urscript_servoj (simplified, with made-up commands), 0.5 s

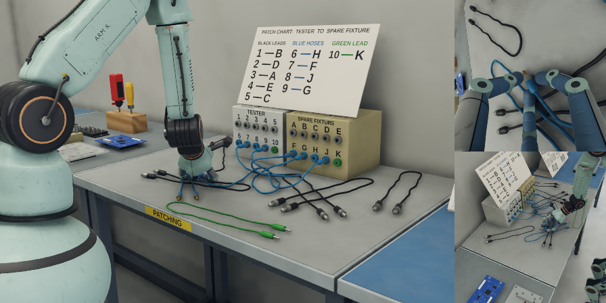R joints 2 33 135 136 47 9, 458 108 18, 59 48 -64, -55 -34 -76, 21, tips 0 -19 147, 16 7 145, -17 8 146. Torso joints 272. Base. Camera -370 -846 415, 67 69 -26, 71 -70 -4
servoj([0.0386, 0.5843, 2.3516, 2.3743, 0.8260, 0.1518])
rq_move(218)
set_thumb([0.000, -0.019, 0.147])
set_index([0.016, 0.007, 0.145])
set_middle([-0.017, 0.008, 0.146])
set_torso([0.272])
set_base([0.000, 0.000, 0.0000])

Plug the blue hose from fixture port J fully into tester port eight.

servoj([0.0369, 0.5960, 2.3486, 2.3802, 0.8272, 0.1439])
rq_move(255)
set_thumb([0.000, -0.011, 0.147])
set_index([-0.001, -0.001, 0.137])
set_middle([0.009, -0.005, 0.130])
set_base([0.000, 0.000, 0.0001])
